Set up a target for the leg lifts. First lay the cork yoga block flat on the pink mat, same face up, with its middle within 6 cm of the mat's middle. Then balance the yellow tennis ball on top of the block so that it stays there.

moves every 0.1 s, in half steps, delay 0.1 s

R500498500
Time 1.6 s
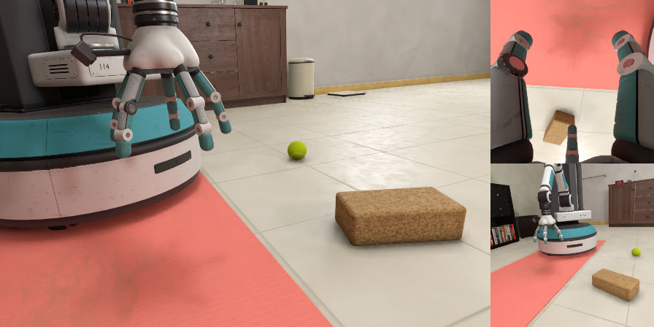C517 R468522369500600500546500589158t500410647i585472647m553573647r447573647l415472647e426386426

Ri502499499l498499499
Ri510497495l490497495
Ri519494489l481494489
Ri518494489l482494489
Ri516495489l484495489
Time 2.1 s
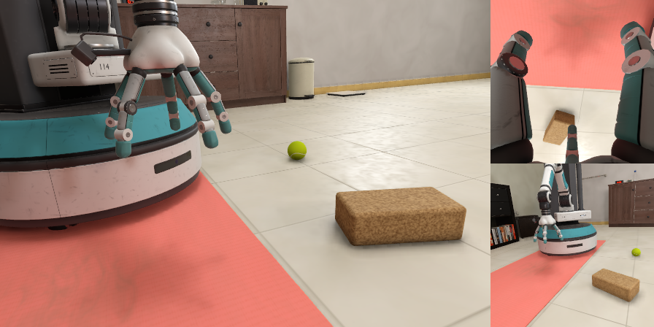C517 R468521369500600500546500589158t500410647i598468640m553573647r447573647l402468640e427386426

Ri512496491l488496491
hold
hold
hold
R508502502500508500500t500504500m498497500r502497500
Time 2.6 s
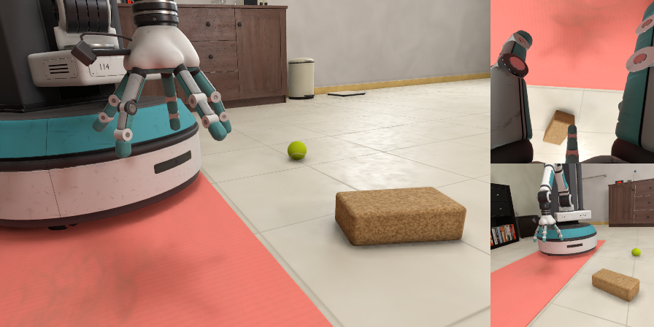C517 R468521369500600500546500589158t500410647i612463630m553573647r447573647l388463630e426386426

R521506507500518500500t500505500m497496500r503496500
R540514511502530501500m497496500r503496500
R556520516502542501500m500501500r500501500
R568524518502554501500t500507502i499500500m496495502r504495502l501500500
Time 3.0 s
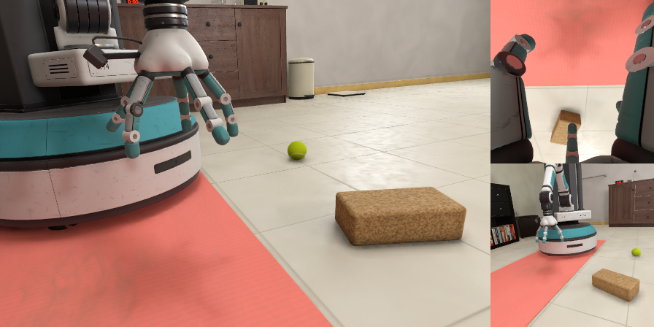C517 R472523370499600500557500582154t500415647i612463630m550569647r450569647l388463630e429387426

R576526520502560501500t500499500i501500499m500499500r500499500l499500499
R579528522502564501500t500501500m500499500r500499500
R581528523502564501500t500508501i501500499m496494501r504494501l499500499
R582528522503564499500t500500499i503499497m501501499r500501499l497499497
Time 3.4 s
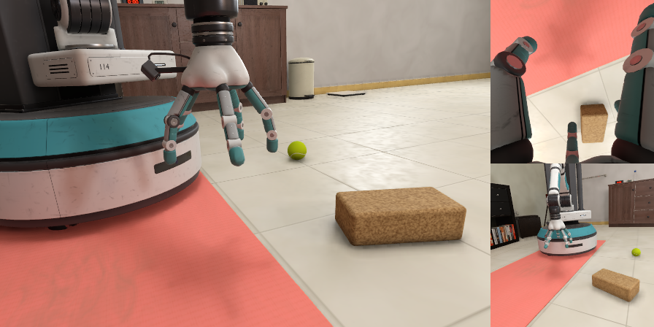C517 R488529374498600502586500551150t500417647i610464632m549567648r451567648l390464632e439394424

R580528521503564499500t500502500i502499498m499499500r501499500l498499498
R578528521503564499500t500495499i504499496m502503499r498503499l496499496
R579528522503564499500
R579528522504564498500
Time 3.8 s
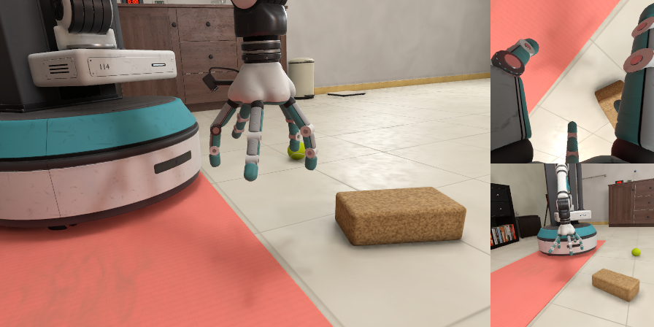C517 R505535379499600505600501506146t500419647i610464632m548566647r452566647l390464632e449402423

R580528521504564498500i504499496l496499496
R580528521504564498500
R579528522502562497500
R579528522502564497500
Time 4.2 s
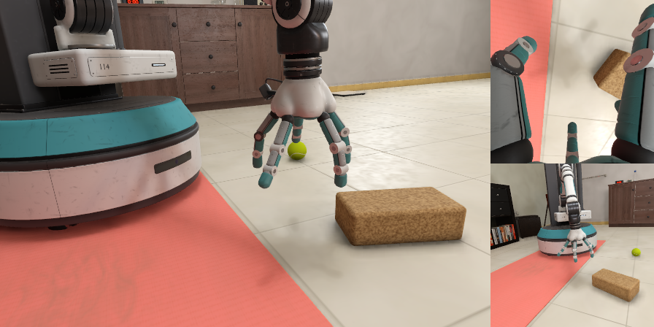C517 R523542383502600507591501460150t500417647i611464631m549567647r452567647l389464631e459412424

R579528522502564497500
R579528522502564497500
R579526522502564497500
R579528522500564496500
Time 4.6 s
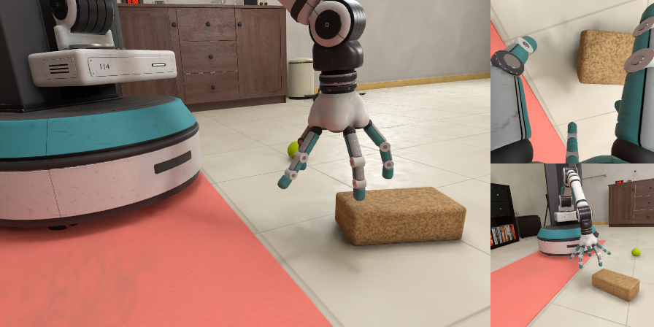C517 R540548388507600506563500422150t500417647i611464631m549567647r452567647l389464631e467423426

R578528521500562496500
R571524520500556496500
R562520517500550496500
R546514512500538496500
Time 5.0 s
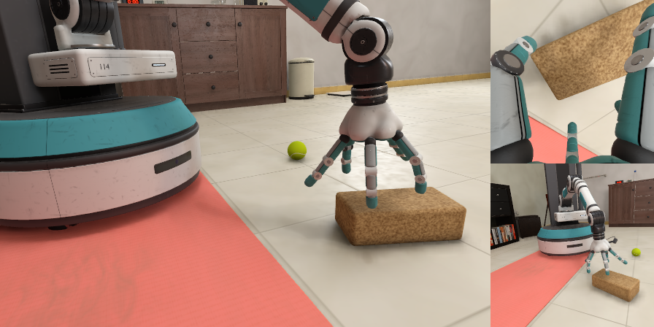C517 R557554393510599503523500403150t500417647i611464631m549567647r452567647l389464631e474437429

R529510510499524497500
R512502502
R502500501501502498500
R500496500
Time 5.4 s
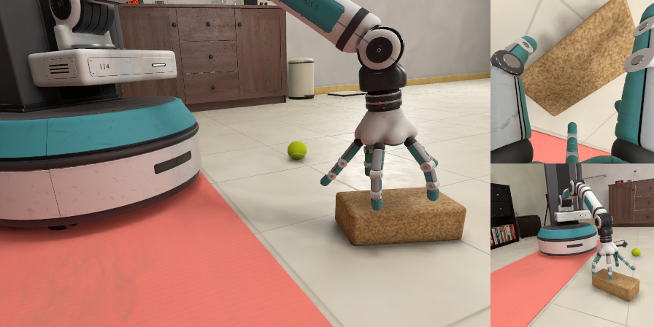C517 R564557395512599500503500400150t500417647i611464631m549567647r452567647l389464631e476443431

hold
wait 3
R501496498
hold
R498496499
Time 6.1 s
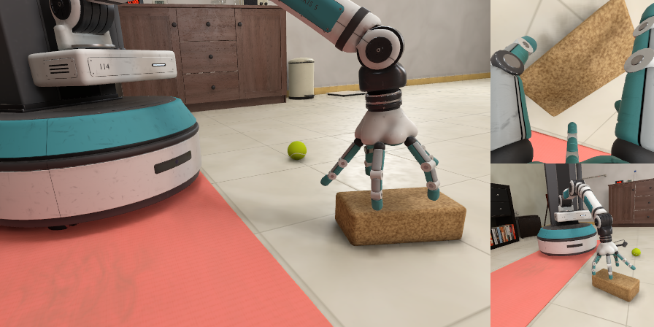C517 R564557395513599501503500400150t500417647i611464631m549567647r452567647l389464631e476443431

hold
hold
R500508500
R502518501
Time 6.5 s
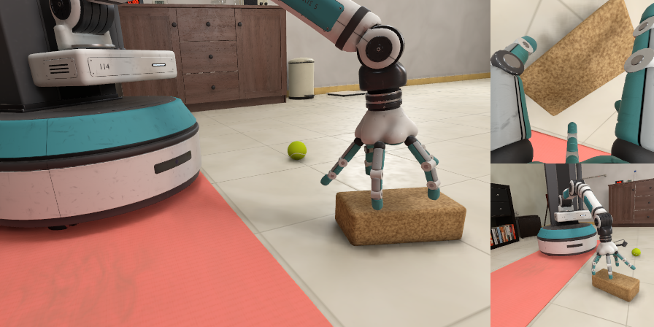C517 R564557395513599501503500400150t500417647i611464631m549567647r452567647l389464631e476443431

R501528503
R501530503t500502500i502499498l498499498
R501530503t500505500m498497500r502497500
R501530503
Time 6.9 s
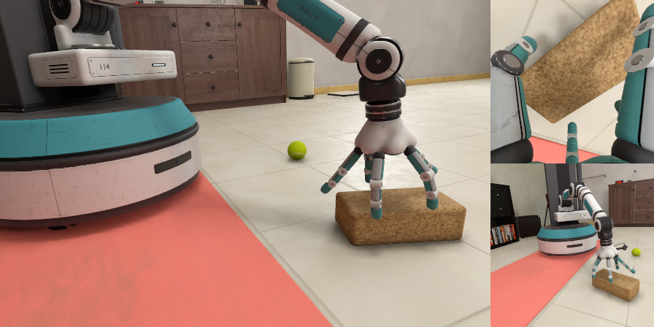C517 R564562395512599501503500400149t500417647i611464631m549567647r452567647l389464631e477448431

R501528503
R499522502t500505501i500500499m498497501r502497501l500500499
R500512500t500498499i501499499m500500499r500500499l499499499
Rt500499500m499500500r500499500
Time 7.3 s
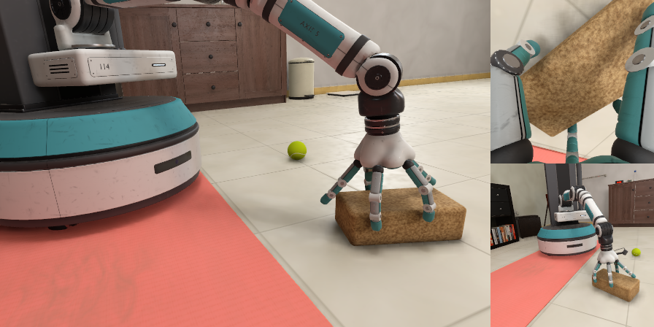C517 R564568395512599501503500400140t500423647i611464631m546564647r454564647l389464631e477453431

Rt500508501i501500499m495493501r505493501l499500499
Rt500501500i502500498m500500499r500500499l498500498
Rt500499499m501501499
Rt500500499m500500499r500500499
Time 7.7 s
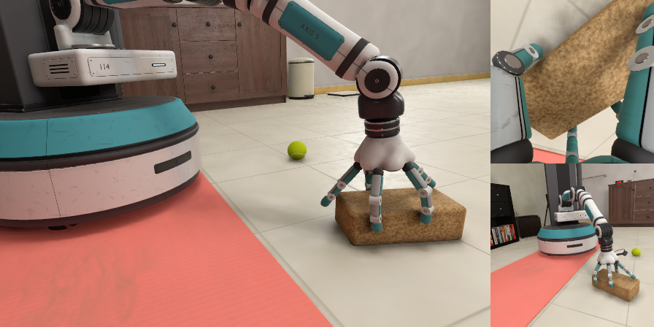C517 R564569395512599501503500400131t500427648i611464631m543560648r457560648l389464631e477454431

Rt500506500m497496500r503496500
Rt500509500m495493500r506493500
Rt500510500m494491500r506491500
Rm493491500r507491500
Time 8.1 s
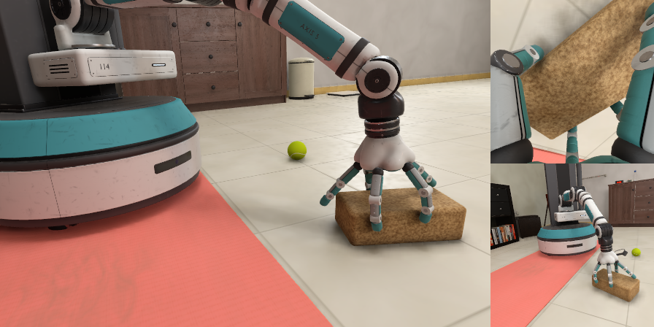C517 R564569395513599501503500400126t500430647i613464629m542558647r458558647l387464629e477454431

Rt500507501i498500502m495492501r505492501l502500502
Rt500520499i494502505m488483500r512483500l506502505
R499494502t500533496m483475498r518475498
R499488502i494502505r517476498l506502505
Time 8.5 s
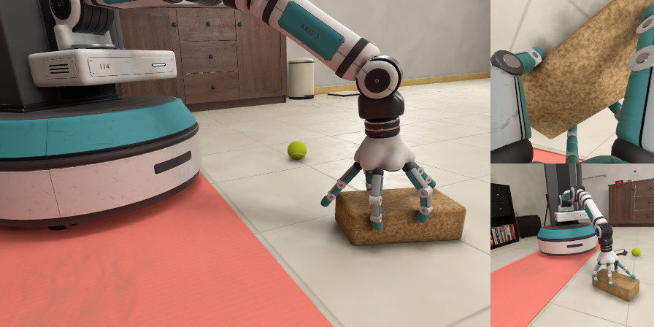C517 R564569395513599501503500400121t500431647i611464631m540555647r460555647l389464631e477454431

R500476500t500536494i494502505m482473496r519473496l506502505
R501456498i494502505r518473496l506502505
R500446500i494502504l506502504
R501448498i494502504m483472496l506502504
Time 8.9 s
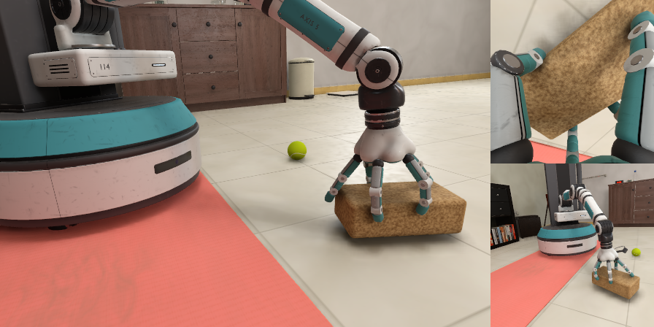C517 R564564395512599501503500400119t500432647i603467637m539555647r461555647l398467638e477450431

R500462500t500535495i494502504r517472496l507502504
R500478500i493502504l507502504
hold
Rm484472496l507502504
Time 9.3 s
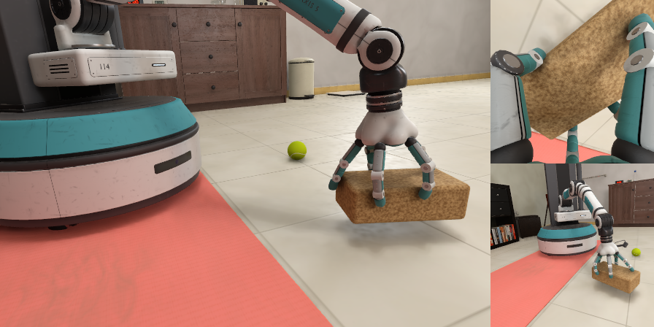C517 R564558395512599500503500400119t500432647i601467638m539555647r461555647l402468641e476444432

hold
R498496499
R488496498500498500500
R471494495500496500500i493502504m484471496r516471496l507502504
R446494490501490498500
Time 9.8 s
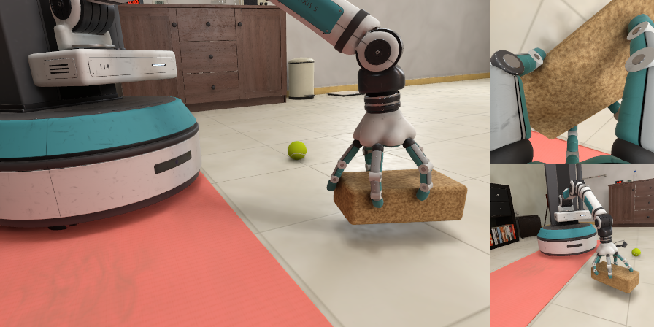C517 R562558395512599501504500400119t500432647i601467638m539555647r461555647l403469641e476443431

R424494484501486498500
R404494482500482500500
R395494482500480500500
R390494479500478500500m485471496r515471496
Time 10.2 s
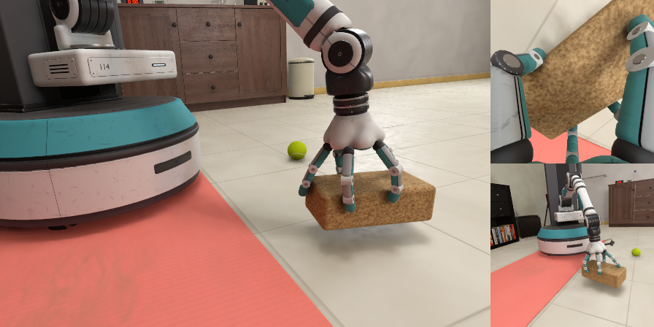C517 R545558392512599502516500401119t500432647i601467638m539555647r461555647l403469641e471430428

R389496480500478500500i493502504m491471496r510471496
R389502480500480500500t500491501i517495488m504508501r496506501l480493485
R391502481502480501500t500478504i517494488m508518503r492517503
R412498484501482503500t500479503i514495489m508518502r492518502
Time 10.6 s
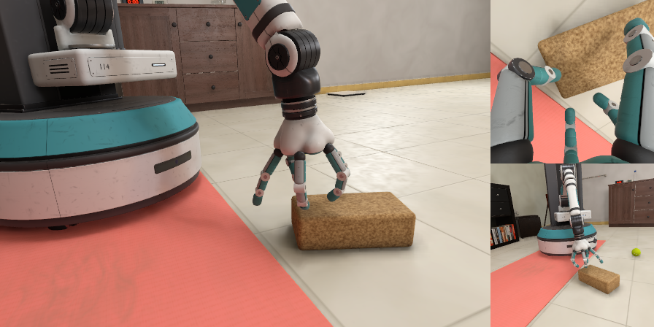C517 R522557388513599503531499405073t500456645i603467637m529535645r472535645l399467638e462418423

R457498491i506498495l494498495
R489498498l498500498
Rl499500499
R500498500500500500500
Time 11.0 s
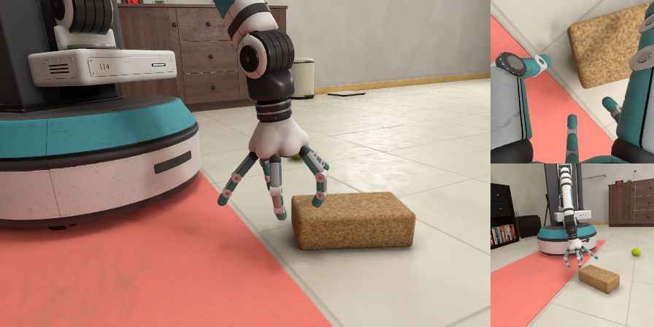C517 R513557386511599504537500407102t500441646i613463629m535548646r466547646l389464630e457414421

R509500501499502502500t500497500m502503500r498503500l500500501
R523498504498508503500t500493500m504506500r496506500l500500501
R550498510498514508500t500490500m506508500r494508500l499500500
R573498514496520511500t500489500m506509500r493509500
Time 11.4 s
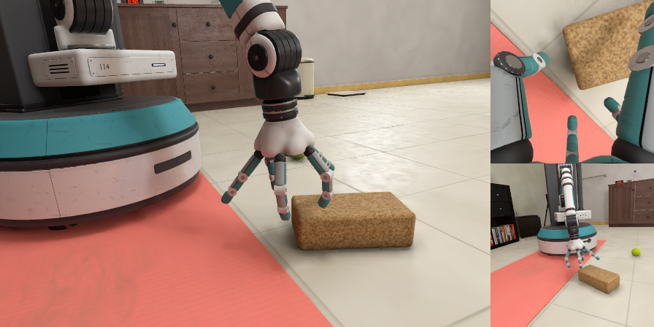C517 R517557387510599503533500406111t500436646i613463629m538552646r463551646l387463629e459415422

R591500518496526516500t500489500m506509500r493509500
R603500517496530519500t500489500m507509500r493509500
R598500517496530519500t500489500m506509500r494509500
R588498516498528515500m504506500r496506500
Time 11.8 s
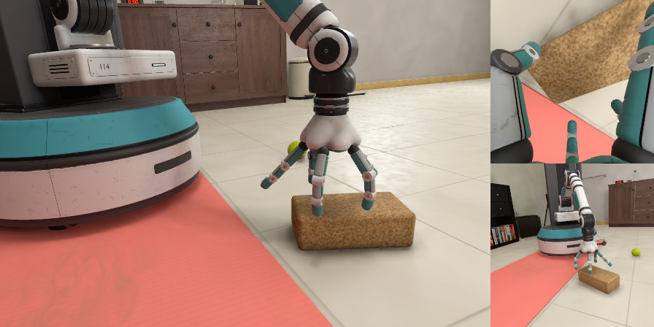C517 R536558390497600500514500401140t500422647i613463629m546563647r454563647l388464630e469426427

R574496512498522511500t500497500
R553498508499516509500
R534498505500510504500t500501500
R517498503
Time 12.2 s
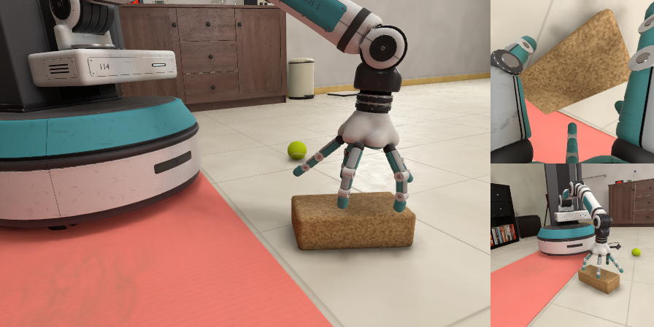C517 R549558392488599500500500400150t500417647i613463629m549567646r451567646l388464630e476445430

hold
hold
hold
R498508499500500500500
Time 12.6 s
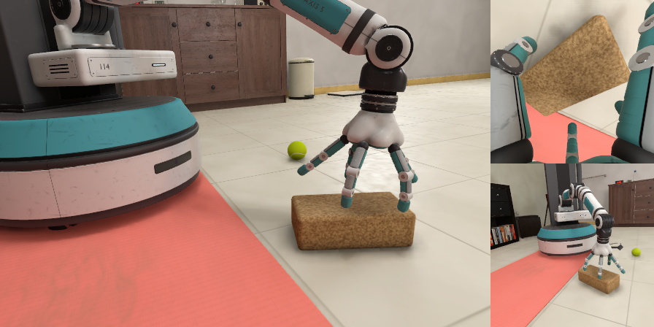C517 R551558393488599500498500400150t500417646i613463629m549567646r451567646l388464630e476448431

R498518499
R498526499
R500528500t500502500m499498500r501498500
R500530500t500503500
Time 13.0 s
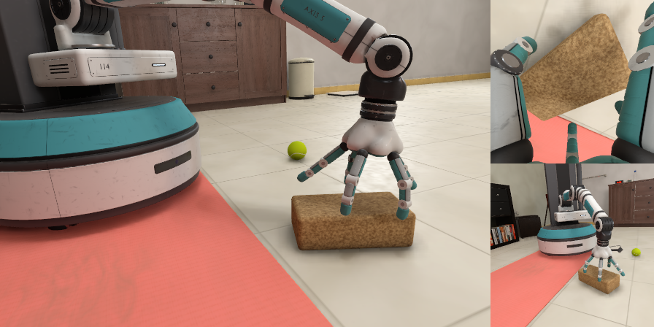C517 R551562393488599500498500400150t500417646i613463629m549567646r451567646l388464630e477451431

R500530500t500508502i499500501m496494502r504494502l501500500
R500526500t500500501i499500500m499499500r501499500l499500499
R498520499t500499500m499499500r501499500
R500510500t500508501i498501501m495493501r505493501l499500499
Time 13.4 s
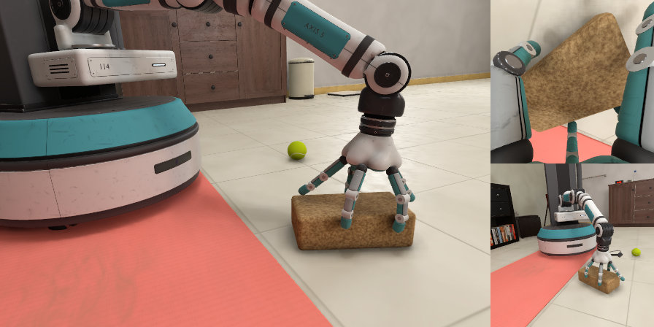C517 R551568393488599500498500400141t500421648i611464630m546564647r454564647l390465632e477458430

Rt500499499i503499498m500500499r500500499l497499497
R500498500t500500499m500499500r500499500
Rt500496499i504499496m502503499r498503499
Rt500500499m500499500r500500499
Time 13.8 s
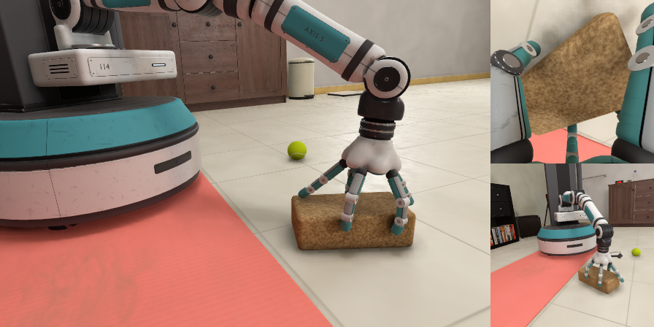C517 R551570393488599500498500400137t500422647i611464630m545562647r455562647l390465632e477459430

Rt500504500m497496500r503497500
Rt500508500m495493500r505493500l498499498
Rt500510500m494492500r506492500
Rt500510500m494491500r507491500
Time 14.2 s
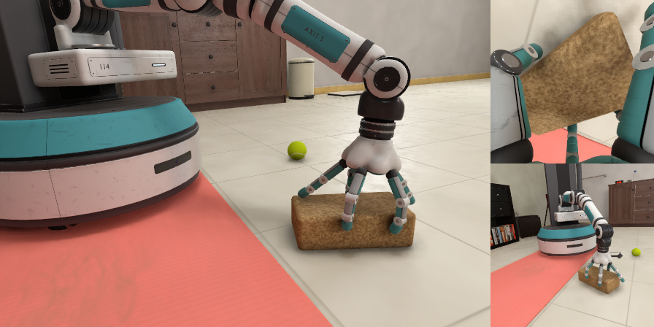C517 R551570393488599500498500400127t500428647i613464629m542558647r458558647l389464631e477459430

Rt500503500m500501500r500499500
Rt500507501i498501502m494492501r506491501l500499500
Rt500521500i495502505m487482500r513481500l503501502
R500496500t500531497i494502505m481474497r519473497l506502505
R500488500i494502505m483476497r517475497l506502505
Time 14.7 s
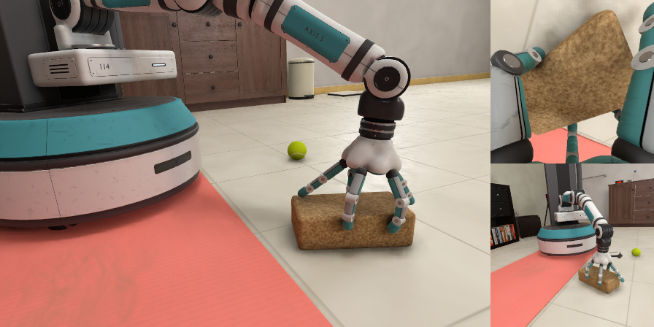C517 R551569392488599500498500400121t500431647i611464631m540555647r460555647l390464631e477459430

R500476500t500535495i494502505m482474496r518473496l506502505
R500458500i494502505l506502505
R500448500i494502504l506502505
R500448500i494502504m483473496r517472496
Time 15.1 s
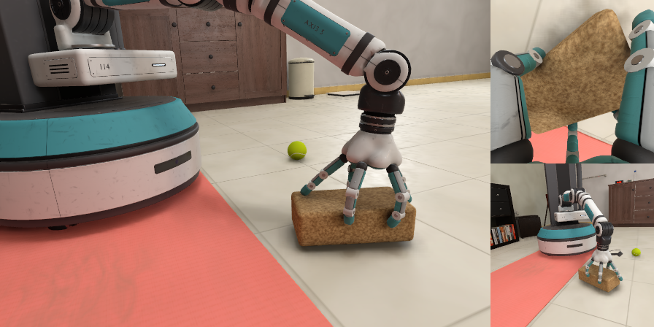C517 R551566393488599500498500400118t500431647i604467637m538554647r462555647l395466636e477455430

R500462500i493502504
R500478500
Ri493502504
hold
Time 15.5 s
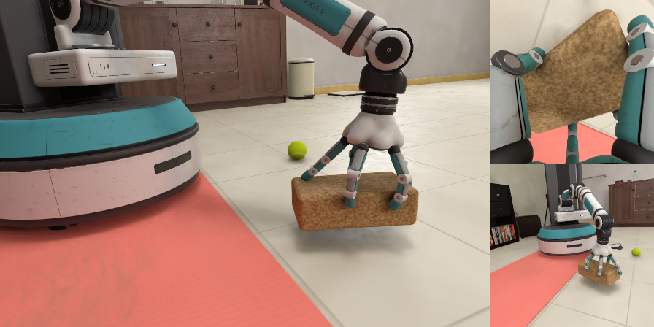C517 R551558393488599500498500400118t500431647i601468639m538554647r461555647l396466637e476449431

hold
R485496498i493502504m484472496r516471496
R468494495
R443492491
R422494488
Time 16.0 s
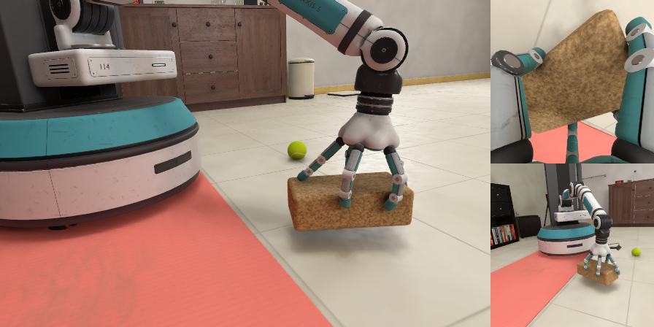C517 R548558392488599500498500400118t500431647i599468640m538554647r461554647l396466637e476445430

R402494486
R394494483i493502504m485472496r516471496
R390494483
R388494482
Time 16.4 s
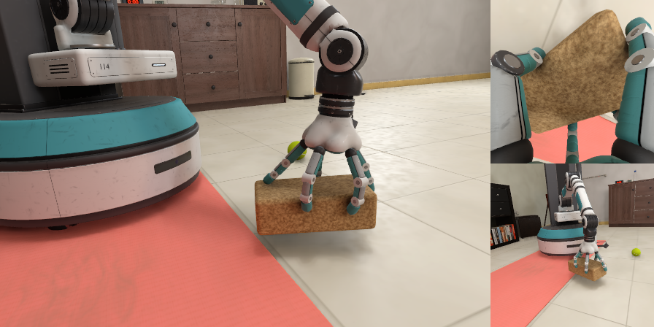C517 R531558390488599500498500400118t500431647i599468640m538554647r461554647l396466637e469428427

R388494482
R390496483m486471496r515471496
R390496483
R390494483
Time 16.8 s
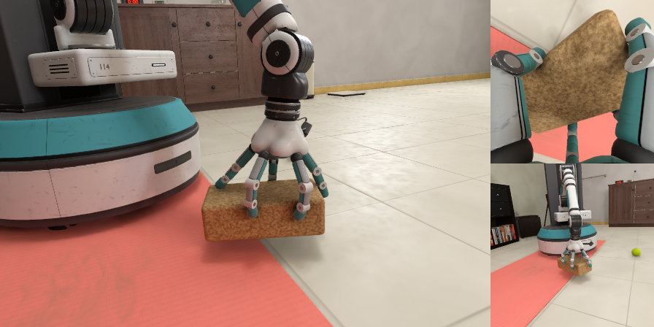C517 R505558385489599500498500400118t500431647i599469640m538554647r461554647l396466637e460416422

R390494483
R390494483
R388494482
R388496482m487470496r514470496
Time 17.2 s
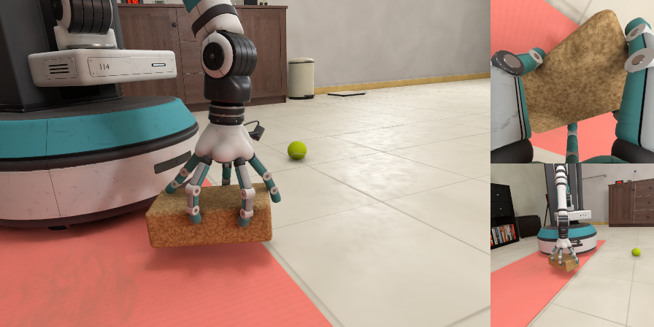C517 R481557382489599500499500400118t500431647i599469640m538554647r461554647l396466637e450408418

R390496483
R390496483
R390496483
R390500483
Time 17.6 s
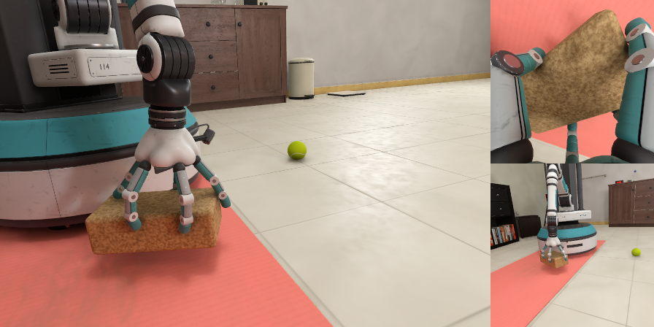C517 R457557378489599500499500400118t500431647i599468640m538554647r461554647l396466637e438403412

R394510483
R401520485
R426532488m488470495
R456540493
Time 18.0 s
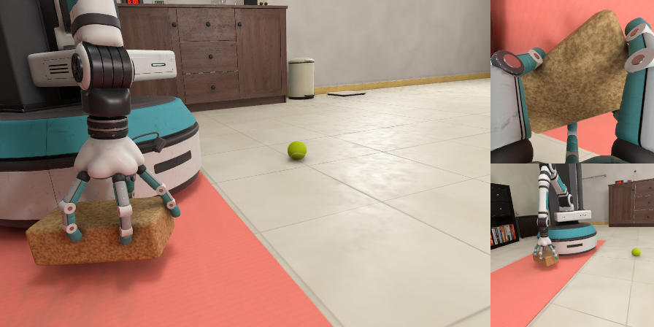C517 R435560374489599500499500400118t500431647i599468640m538554647r461554647l396466637e426402406

R483536497
R496524500t500526498i495501503m491477498r512478498l501501501
R501510498t500509500i498500501m497492500r503492500l501500501
Rt500499500i500501500m500501500r499500500l501500500
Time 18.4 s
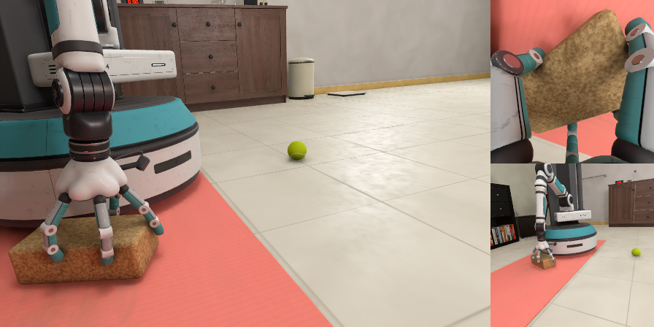C517 R429568373488599500498500400119t500431647i599468640m539554647r461554647l396466637e425408400

Ri499501500r500501500
Ri499501501m501501500r500501500
Rt500501500i499500501r499500500l499500500
Rt500498500m502502500r498502500
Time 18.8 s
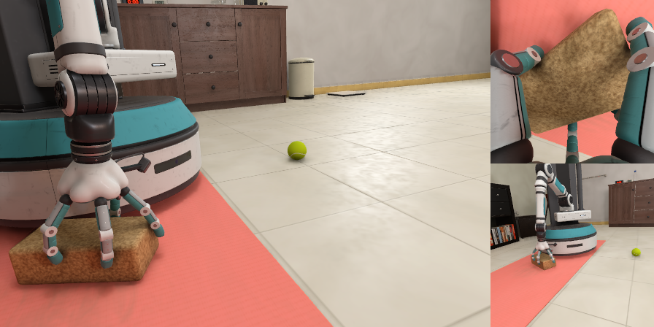C517 R429568373487599501498500400123t500428647i599468639m539556647r460556647l396465637e425408400

Rt500494500i502499499m505505500r495505500l498500499
Rt500492500i505498496m506507500r494507500l495499496
Rt500496500i510496493m504505500r497505500l494499494
Ri509497493r499502500
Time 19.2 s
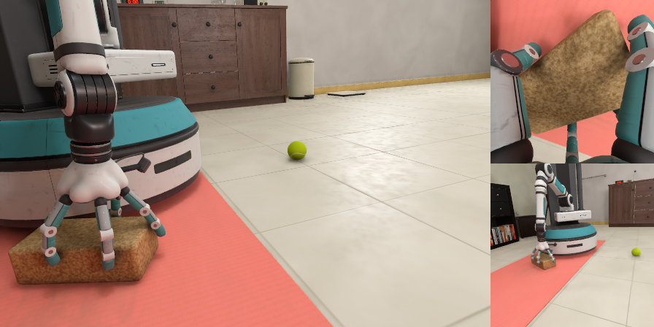C517 R429568373487599500498500400135t500423647i602467638m543560647r456560647l393465635e425408400

Rt500502500i507498494l496499496
Ri503499497
hold
hold
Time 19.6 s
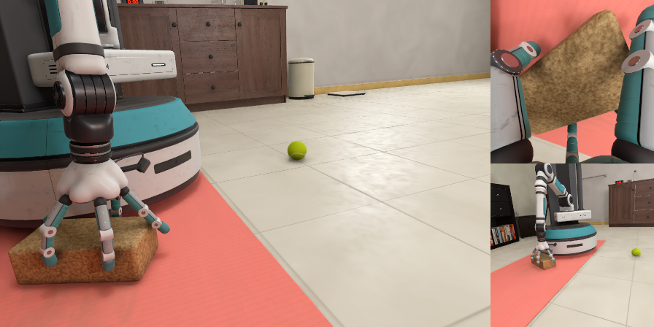C517 R429568373488599500498500400138t500423647i609465633m545562647r455562647l392465633e425408400

R500486500
R503468502i504499496
R516448509
R535438520500498500500
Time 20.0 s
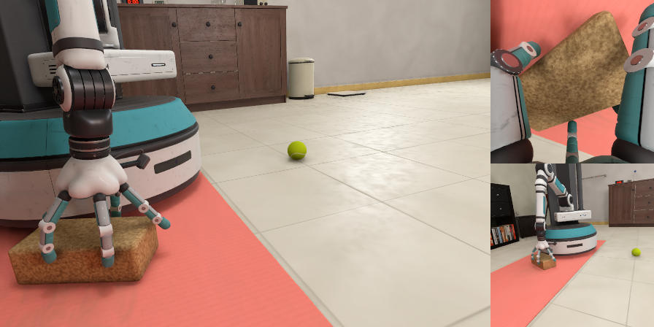C517 R429565373488599500498500400138t500423647i610464631m545562647r455562647l392465633e425406402

R561448535
R583464548500496500500
R593480555500492500500
R597490556500486500500t500501500i502499498m500499500
